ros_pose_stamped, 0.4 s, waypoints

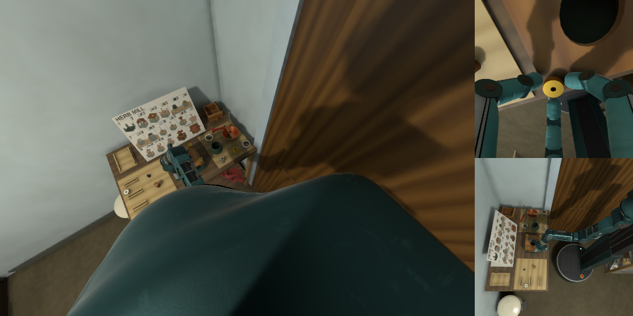R 517 50 910, 1 -1 -100, -74 -67 0, 31, tips 0 -24 152, 20 12 152, -21 12 152. Base. Camera 82 -34 1702, 38 -25 -89, -55 -84 0
pose: {position: {x: 0.5174, y: 0.0497, z: 0.9102}, orientation: {x: 0.913, y: -0.407, z: 0.004, w: 0.002}}
gripper: {position: 0.0311}
thumb: {thumb_x: 0.0000, thumb_y: -0.0239, thumb_z: 0.1520}
index: {index_x: 0.0204, index_y: 0.0118, index_z: 0.1517}
middle: {middle_x: -0.0209, middle_y: 0.0121, middle_z: 0.1519}
base: {forward: 0.0000, left: 0.0000, turn_left: 0.000}

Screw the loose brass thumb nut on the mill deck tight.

pose: {position: {x: 0.5187, y: 0.0496, z: 0.9104}, orientation: {x: 0.999, y: 0.036, z: 0.003, w: 0.001}}
gripper: {position: 0.0348}
thumb: {thumb_x: 0.0000, thumb_y: -0.0254, thumb_z: 0.1519}
index: {index_x: 0.0215, index_y: 0.0127, index_z: 0.1526}
middle: {middle_x: -0.0225, middle_y: 0.0132, middle_z: 0.1519}
base: {forward: -0.0001, left: 0.0000, turn_left: 0.000}
